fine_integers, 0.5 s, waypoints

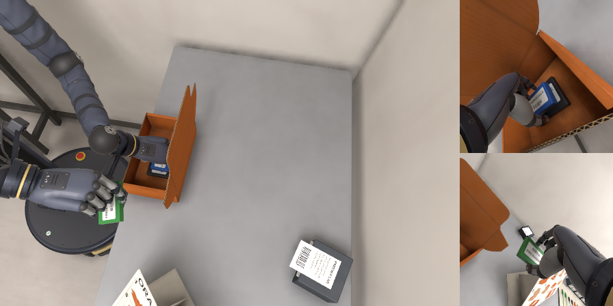R 488 -181 1122, 37 -9 -93, 91 23 34, 29, tips 15 16 124, 15 75 125, 6 45 62, -10 43 56, -22 42 51. L 487 42 834, 0 36 -93, -100 1 1, 46, tips 15 -5 124, 15 -88 126, 6 -43 74, -10 -41 65, -22 -40 58. Base. Camera 739 -309 1732, -5 41 -91, 98 18 2
48835,-18096,112246,17471,21672,2352,2883,1497,1598,12425,1486,7457,12516,624,4505,6220,-1037,4308,5569,-2197,4190,5088,48679,4187,83370,-20176,20316,3781,4557,1539,-518,12441,1507,-8809,12562,601,-4342,7399,-978,-4122,6468,-2196,-3967,5803,0,0,0

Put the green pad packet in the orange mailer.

48822,-18084,112269,17472,21673,2352,1355,1711,3798,12017,1749,5297,11997,625,4508,6213,-1013,4255,5584,-2141,4124,5099,48656,4210,86188,-20174,20313,3782,4571,1534,-530,12443,1511,-8830,12561,602,-4340,7337,-977,-4017,6536,-2084,-3918,5934,3,0,-1
